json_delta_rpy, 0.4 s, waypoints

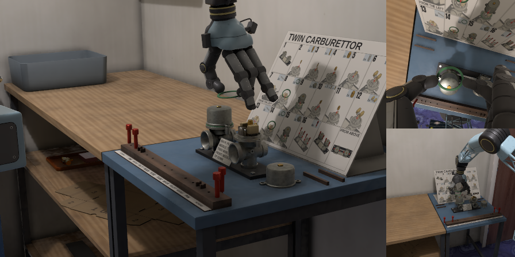R 805 166 948, 12 1 -99, 2 -100 0, 50, tips 0 -38 160, 30 106 172, 0 35 161, -30 96 175. Base. Camera -172 -953 1232, 59 77 -24, 79 -62 -3

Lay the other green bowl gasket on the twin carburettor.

{"arm": {"position": {"x": -43.0, "y": -92.7, "z": -9.1}, "rotation": {"roll": -0.1, "pitch": 0.9, "yaw": -0.1}, "grip": 0.23, "thumb": {"thumb_x": 0.0, "thumb_y": 4.6, "thumb_z": -1.9}, "index": {"index_x": 0.0, "index_y": 2.7, "index_z": -1.9}, "middle": {"middle_x": 0.0, "middle_y": -8.3, "middle_z": -2.8}, "ring": {"ring_x": 0.0, "ring_y": -0.4, "ring_z": 0.2}}, "base": {"forward": -0.7, "left": 0.0, "turn_left": 0.0}}
